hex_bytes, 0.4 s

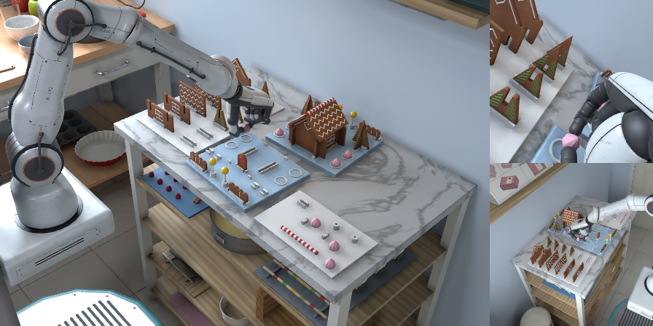R 14 987 1449, 2 100 1, 68 -3 73, 8, tips 25 45 154, 25 86 157, 9 63 92, -15 60 82, -31 58 74. Base. Camera 1031, 1 61 79, 100 -1 0

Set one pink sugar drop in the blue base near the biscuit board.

8057FF887800800800FFF800800800800800800800800800800800800800800800800800800
